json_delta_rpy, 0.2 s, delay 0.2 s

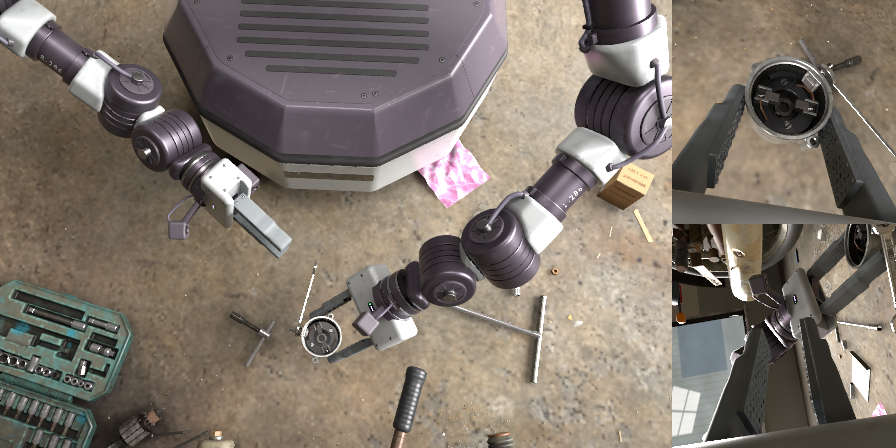R 411 -50 190, 63 77 -13, 2 -18 -98, 26. L 511 6 68, 34 -70 -63, -90 -44 1, 59. Camera 609 26 943, -30 -1 -95, -5 100 0

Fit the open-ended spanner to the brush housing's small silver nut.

{"left": {"position": {"x": 3.5, "y": 2.6, "z": 28.2}, "rotation": {"roll": -2.3, "pitch": 0.7, "yaw": -0.7}, "grip": 0.47}}
